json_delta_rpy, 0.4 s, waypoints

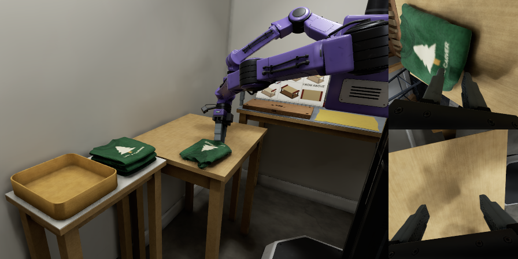R 550 -231 871, 0 0 -100, -100 0 0, 94. L 494 30 762, -16 52 -84, -8 -86 -51, 34. Base. Camera 127 920 1149, 46 -82 -34, -87 -50 4

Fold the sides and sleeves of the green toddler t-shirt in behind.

{"right": {"position": {"x": -0.1, "y": 0.2, "z": 0.1}}, "left": {"position": {"x": 3.2, "y": -5.0, "z": 76.3}, "rotation": {"roll": -19.5, "pitch": 1.4, "yaw": 0.5}}}
